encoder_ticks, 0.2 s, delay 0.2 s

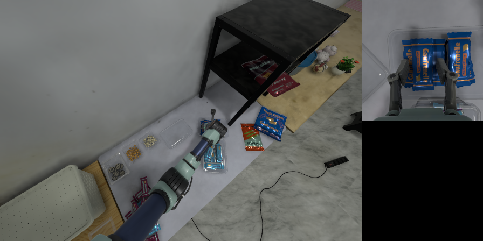R joints -13 28 66 15 -74 141, 552 189 56, 27 32 -91, 77 -64 0, 55. Torso joints 288. Base. Camera 236 49 798, 25 34 -91, 81 -59 0
1899,2363,2801,2222,1204,3657,55,288,0,0,2048

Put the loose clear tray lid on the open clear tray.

1893,2359,2864,2211,1147,3639,55,288,0,0,2048
